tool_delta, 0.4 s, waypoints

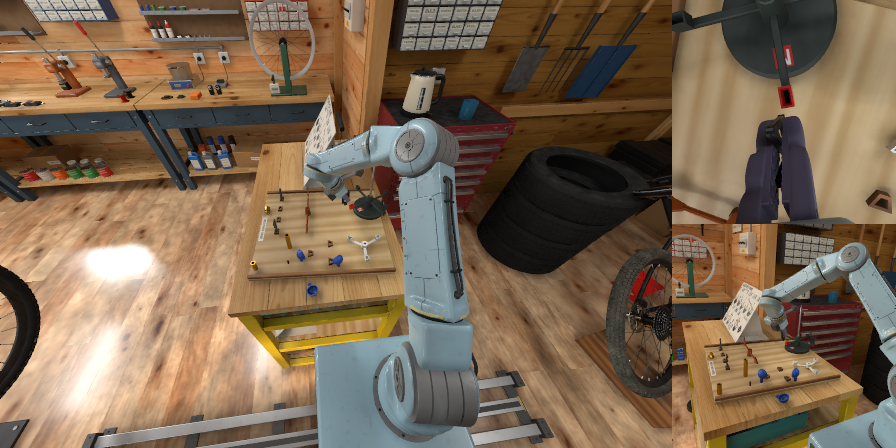R 38 543 621, 45 85 27, 50 1 -87, 4. Base. Camera 662, 0 74 67, 100 0 0

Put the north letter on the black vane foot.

R502502503499500501496
